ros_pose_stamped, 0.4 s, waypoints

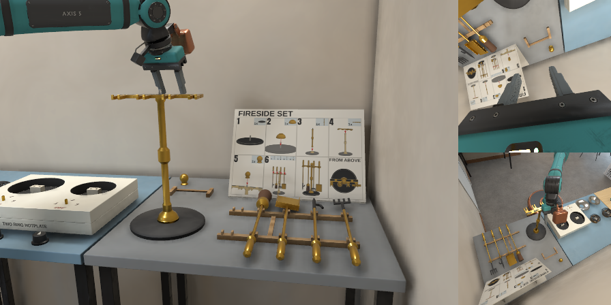R 707 -409 349, 42 -3 -91, 7 100 0, 54. Base. Camera -295 -881 425, 93 29 -23, 29 -96 -2
pose: {position: {x: 0.7067, y: -0.4086, z: 0.3491}, orientation: {x: 0.034, y: 0.976, z: -0.010, w: 0.214}}
gripper: {position: 0.0543}
base: {forward: 0.0000, left: 0.0000, turn_left: 0.000}

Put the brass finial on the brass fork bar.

pose: {position: {x: 0.8123, y: -0.3679, z: 0.2279}, orientation: {x: 0.156, y: 0.948, z: -0.047, w: 0.272}}
base: {forward: 0.0000, left: 0.0001, turn_left: 0.000}
